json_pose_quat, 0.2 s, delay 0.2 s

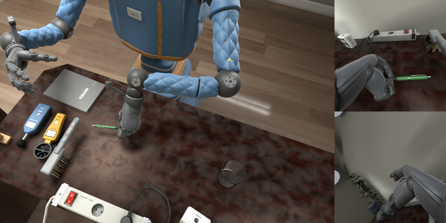R 578 -149 1055, -5 100 4, 97 4 24, 96, tips 17 -13 122, 29 106 124, 6 107 125, -18 107 121. L 562 59 781, 11 -38 -92, -84 -53 12, 0, tips 17 -34 108, 25 -54 109, 6 -44 68, -13 -40 60. Camera 881 339 1613, -48 -15 -87, -35 93 3
{"right": {"position": [0.578, -0.149, 1.055], "rotation": [0.458, -0.412, -0.558, -0.556], "gripper": 0.096, "thumb": [0.017, -0.013, 0.122], "index": [0.029, 0.106, 0.124], "middle": [0.006, 0.107, 0.125], "ring": [-0.018, 0.107, 0.121]}, "left": {"position": [0.562, 0.059, 0.781], "rotation": [0.144, 0.863, -0.463, 0.142], "gripper": 0.000, "thumb": [0.017, -0.034, 0.108], "index": [0.025, -0.054, 0.109], "middle": [0.006, -0.044, 0.068], "ring": [-0.013, -0.040, 0.060]}}

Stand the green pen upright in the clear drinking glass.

{"right": {"position": [0.579, -0.149, 1.055]}, "left": {"position": [0.563, 0.095, 0.852], "rotation": [0.069, 0.879, -0.467, 0.063], "thumb": [0.018, -0.036, 0.107], "index": [0.025, -0.049, 0.107], "middle": [0.006, -0.044, 0.067], "ring": [-0.013, -0.041, 0.060]}}
